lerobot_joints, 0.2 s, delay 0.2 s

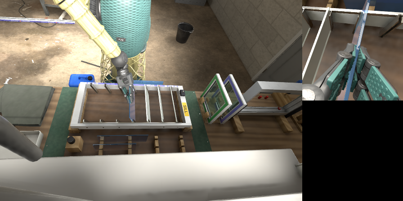R joints 136 8 41 131 44 35 152, 617 90 904, 55 31 -78, 5 -94 -34, 5. Torso joints 563. Base. Camera 1126 93 1648, -56 13 -82, 2 99 15
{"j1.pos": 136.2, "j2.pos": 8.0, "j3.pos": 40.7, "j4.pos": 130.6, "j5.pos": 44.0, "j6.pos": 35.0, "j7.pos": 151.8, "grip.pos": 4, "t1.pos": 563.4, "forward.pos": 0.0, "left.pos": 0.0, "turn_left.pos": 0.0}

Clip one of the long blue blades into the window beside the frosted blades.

{"j1.pos": 128.3, "j2.pos": 9.3, "j3.pos": 43.7, "j4.pos": 129.9, "j5.pos": 40.7, "j6.pos": 42.1, "j7.pos": 151.0, "grip.pos": 0, "t1.pos": 564.2, "forward.pos": 0.0, "left.pos": 0.0, "turn_left.pos": 0.0}
